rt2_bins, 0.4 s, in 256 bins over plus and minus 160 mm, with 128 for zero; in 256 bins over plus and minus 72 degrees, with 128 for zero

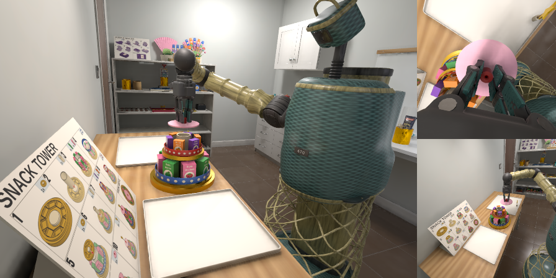R 527 -362 211, 0 0 -100, -100 4 0, 22. Camera 1007 442 400, -58 -76 -29, -80 60 5

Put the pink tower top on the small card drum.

0 160 183 171 128 128 128 214
